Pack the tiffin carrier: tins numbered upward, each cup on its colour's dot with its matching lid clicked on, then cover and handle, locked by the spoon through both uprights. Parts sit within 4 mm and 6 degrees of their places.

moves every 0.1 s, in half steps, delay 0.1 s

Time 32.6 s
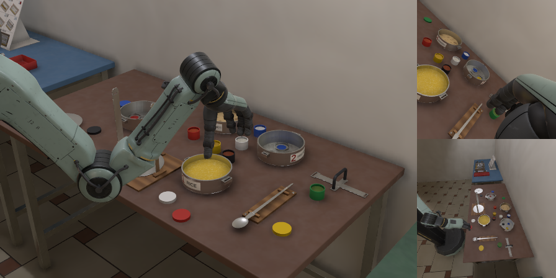C530 R499672545500600500553500585115t519487648i527625649m505626650r484626645e427677513

hold
R497510510498492500500t500503501i500496501m500496500r500496500
R494524528496480502500t500507501i500493501m500493500r500493500
R489546551494462502500t500510501i500491500m500490500r500490500
R485564573492446501500t500510500i500491500m500490500r500490500
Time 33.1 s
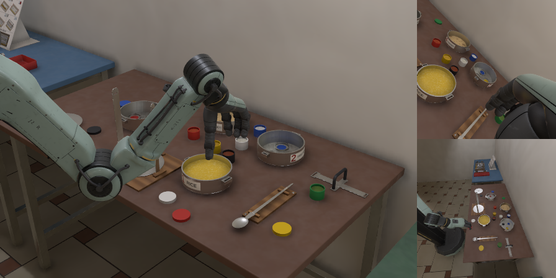C530 R497680553499600496533504594101t520496649i527615650m505617650r484617645e427677516

R483578587490436503500t500510500i500491500m500490500r500490500
R480582593488430501500t500510500i500490500m500490500r500490500
R478582593488430499500t500511500i500490500m500489500r500490500
R476582591490430497500t500511500i500490500m500489500r500489500
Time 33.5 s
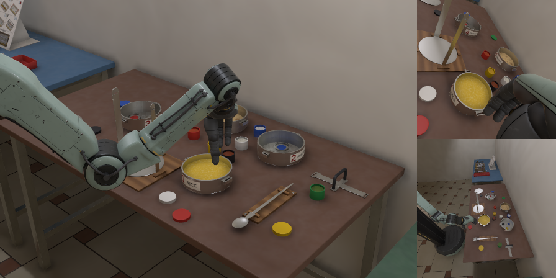C530 R493698573503599487481514597074t520510649i527603650m505603650r484603645e428675527

R473576584490430495500t500510500i500489500m500489500r500489500
R469562574493430492500t500510500i500489500m500489500r500489500
R466554566495430490500t500509500i500489500m500489500r500490500
R464548562495432488500t500509500i500490500m500490500r500490500
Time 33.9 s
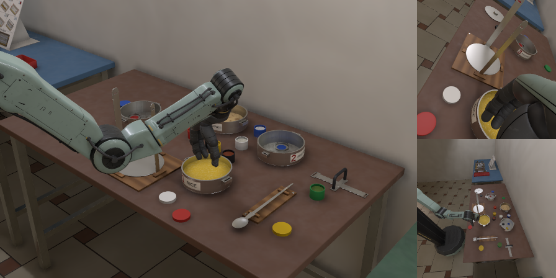C530 R486712589517598485434522572048t519522649i527588650m505588650r484589646e428672539

R462544560495432488500t500509500i500490500m500490500r500489500
R462544558493430490500t500510500i500494500m500495500r500495500
R462546558493430490500t500503500i500495500m500495500r500495500
R462544558495430488500t500504500
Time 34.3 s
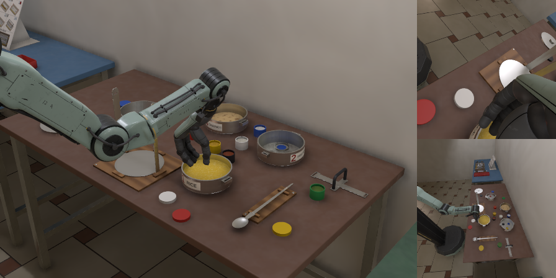C530 R480721601529595491411531533031t520531649i527580650m505581650r484581646e424670550

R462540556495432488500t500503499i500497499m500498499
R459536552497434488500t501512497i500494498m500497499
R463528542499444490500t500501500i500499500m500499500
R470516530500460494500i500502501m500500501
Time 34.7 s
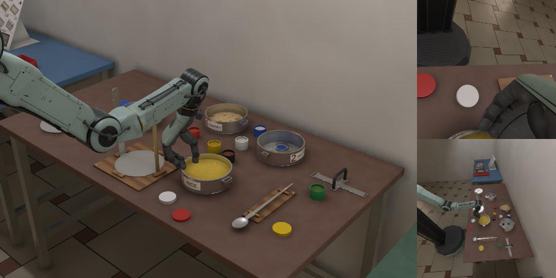C530 R472730613539592506409539487020t520538647i527575649m505578649r484579646e417670557

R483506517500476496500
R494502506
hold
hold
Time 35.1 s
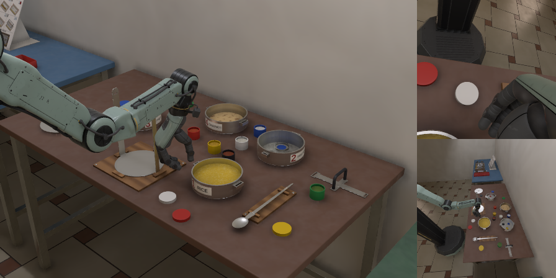C530 R469730615540591510412541477026t519533649i527578650m505578650r484579645e414671558

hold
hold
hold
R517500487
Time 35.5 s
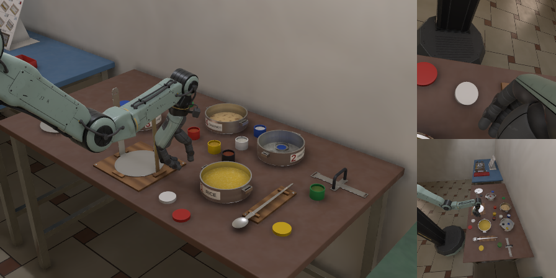C530 R470730615540591510412541477026t519533649i527578650m505578650r484579646e414671558

R534502470
R551504455502498500500
R559504448
R551502455
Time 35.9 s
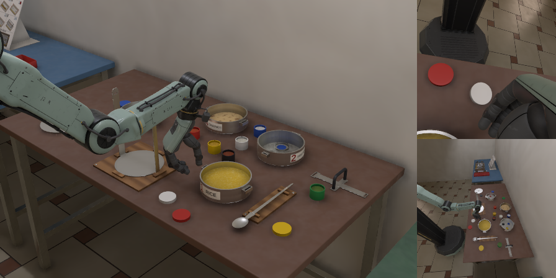C530 R481731605539591511412541477026t519533649i527578650m505578650r484579645e419670555

R536502468
R519502483498500500500
hold
hold
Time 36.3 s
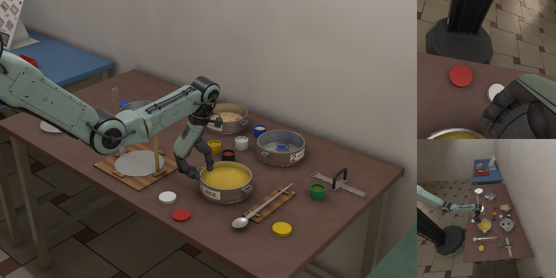C530 R484731602539591511412540477026t519533649i527578650m505578650r484579645e422669553

hold
R498516500
R498532500
R498538500
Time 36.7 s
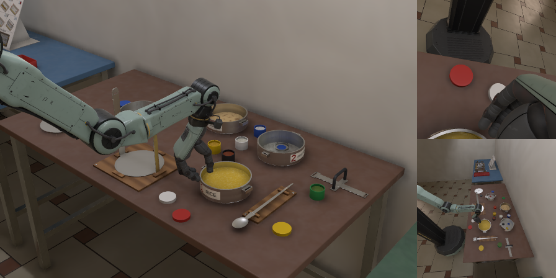C530 R484736602539591510412540477026t519533649i527578650m505578650r484579645e422669553

R500538500
R500534500
R500524500
R498510500
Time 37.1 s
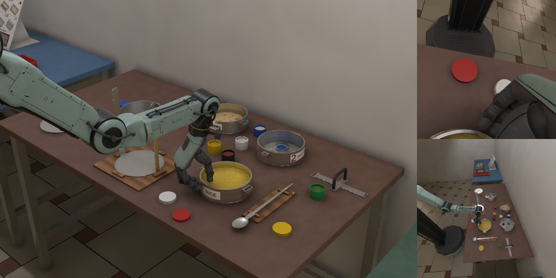C530 R484742602539591510412540477026t519533649i527578650m505578650r484579645e422669554

R498502500
hold
R500500500t500502500i500498500m500498500r500498500
Rt500505500i500495500m500494500r500495500
Rt500505500i500494500r500495500
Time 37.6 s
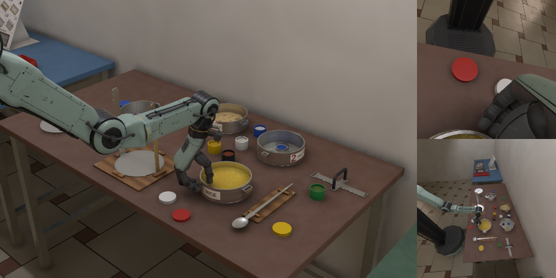C530 R484743602539591510412541477024t520534649i527577650m505577650r484578646e422669553

Rt500505500i500494500m500494500r500495500
Rt500504500i500494500m500494500r500495500
Rt500504500i500494500m500494500r500495500
Rt500504500i500494500m500500499r500495500
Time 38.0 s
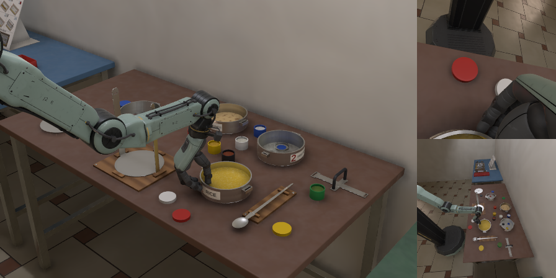C530 R484743602539591510412540477010t520541649i527570650m505571651r484571646e422669553

Rt500505500i500500499r500495500
Rt500505500i500501499r500495500
Rt500505500r500495500
Rt500505500
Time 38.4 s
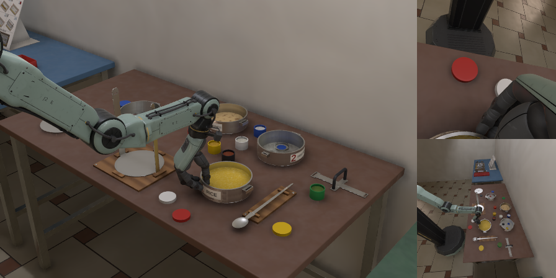C530 R484743602539591510412541477005t520546649i527569650m505571650r484565646e422669553

Rt501512496i500493498m500496499r500501500
Rt503526489i499485495m500492497
Rt505536481i499480491m501490495r500500499
Rt504534482r500497498
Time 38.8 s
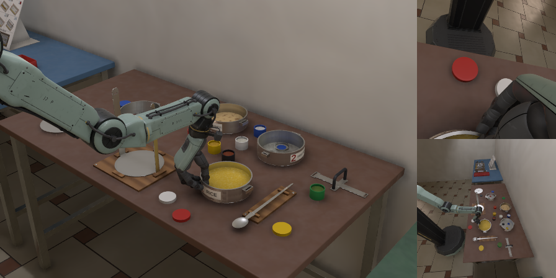C530 R484743602539592510411540477000t520549648i527567649m505570649r484564645e422669554

Rt504534483i499479491m501489495r501495498
hold
hold
hold
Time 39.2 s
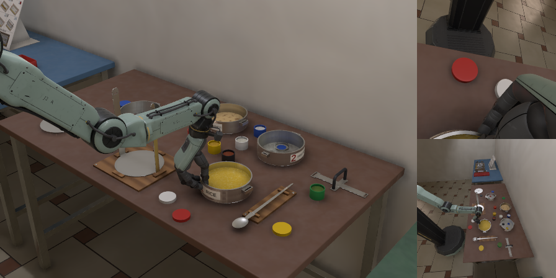C530 R484743602538592510411540476000t519549648i523566649m505569649r484562645e422668554

R500486500
R500470500
R504454502502500496500
R500446500
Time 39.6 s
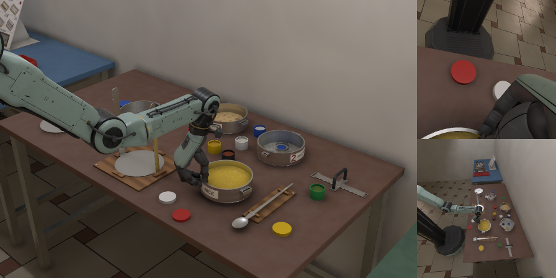C530 R484736602538592510411539476000t519549648i522567649m505568649r485560644e422669553

R498452500
R500464500
R500480500i504478490r500499500
hold
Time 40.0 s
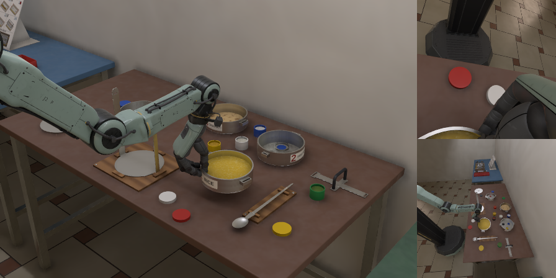C530 R484730602538592511411540476000t522549648i531566649m506568649r485560644e422669553

hold
Ri493484493r500496498
R500494500
hold
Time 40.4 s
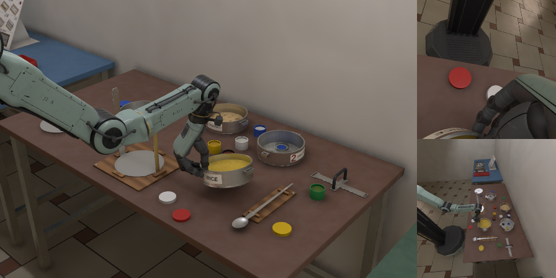C530 R484730602538592510411539476000t520549648i530566650m505568649r484560644e422669553

Ri496481491
hold
hold
R500494498500504496500
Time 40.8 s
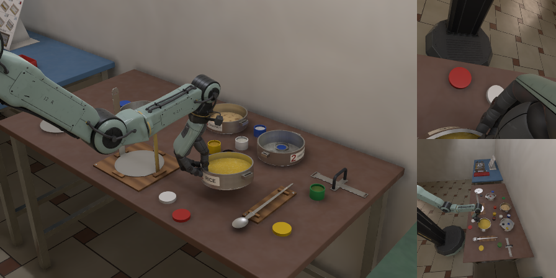C530 R484730602538592510411539477000t519549648i527566649m505568649r484559643e422669553

R502492498502510496500
R504488496502520494500
R506484494502528494500
R508480493502532494500
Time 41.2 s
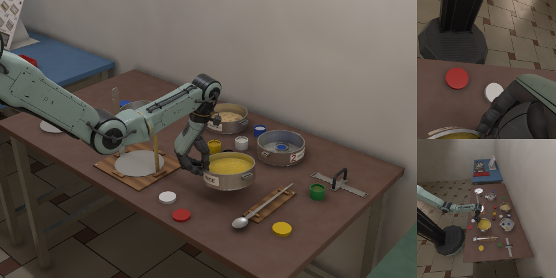C530 R485728601540591505409541490000t519549648i527567649m505568649r484559643e423669552

R508478493502536496500i499479491m500492497r500499500
R508478495502538496500
R510480495502538494500
R510480493502536494500t506534484r500501500
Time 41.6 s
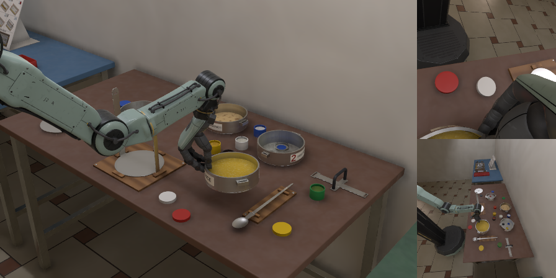C530 R488724599541591495411542516000t518549648i523567649m505567649r484558644e424669551

R510480493502536494500
R510478493502536494500r500502501
R510478493502536494500r501500500
R510480493502536494500
